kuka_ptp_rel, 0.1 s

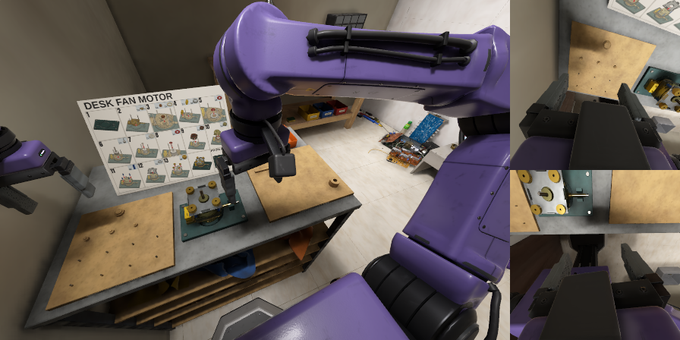R joints 155 42 70 117 0 -113 99, 321 -115 217, 1 1 -100, 11 -99 -1, 94. L joints 170 13 6 97 12 -89 34, 478 269 178, 0 0 -100, 0 -100 0, 94. Torso joints 610. Base. Head -23 46. Camera 124 -32 477, 64 -27 -72, -39 -92 0

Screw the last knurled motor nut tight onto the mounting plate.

R: PTP_REL {A1 -0.05, A2 -0.06, A3 -0.01, A4 -0.03, A5 -0.05, A6 0.04, A7 -0.03}
L: PTP_REL {A1 -0.07, A2 0.02, A3 -0.02, A4 -0.03, A5 -0.03, A6 0.04, A7 -0.04}
